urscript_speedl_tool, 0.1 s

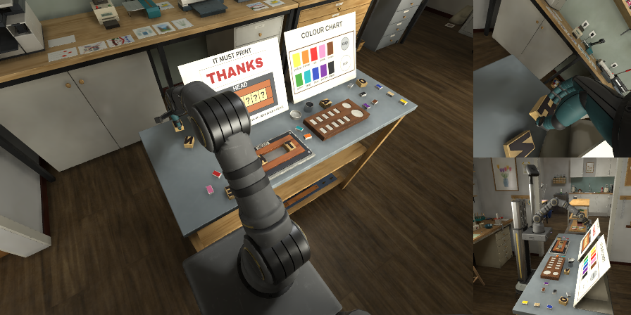R -230 587 604, -1 100 1, -47 -1 88, 38, tips 13 10 104, 17 61 105, 3 61 105. Base. Camera 665, 0 80 60, 100 0 0

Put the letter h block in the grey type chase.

speedl(in_tool([-0.106, -0.241, 0.003, 0.06, -0.01, 0.78]), a=5)
rq_move(181)
set_thumb([0.000, 0.000, 0.000])
set_index([0.000, 0.000, 0.000])
set_middle([0.000, 0.000, 0.000])
set_base([0.000, 0.000, 0.00])
